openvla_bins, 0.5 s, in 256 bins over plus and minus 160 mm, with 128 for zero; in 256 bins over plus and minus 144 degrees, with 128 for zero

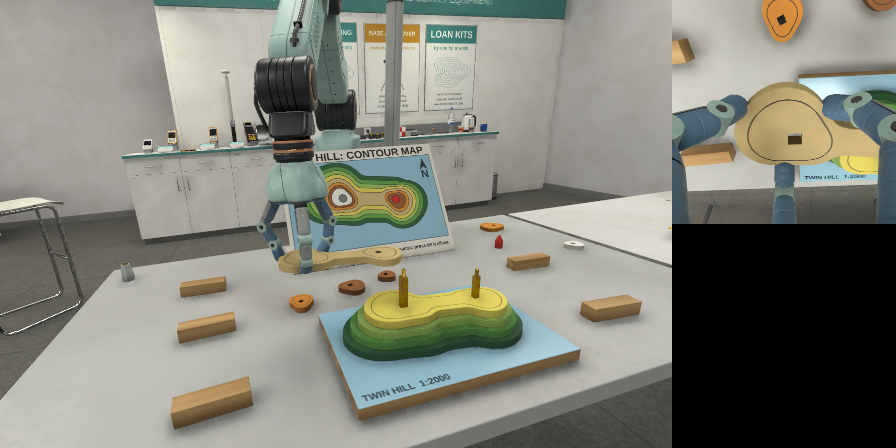R -54 49 532, 5 96 27, 95 4 -30, 63, tips 0 -39 146, 34 20 146, -35 21 146. Base. Camera 1128, -5 -96 -28

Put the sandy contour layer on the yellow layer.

169 110 122 128 127 128 87 128 128 128 128 128 128 128 128 128 128 128 128
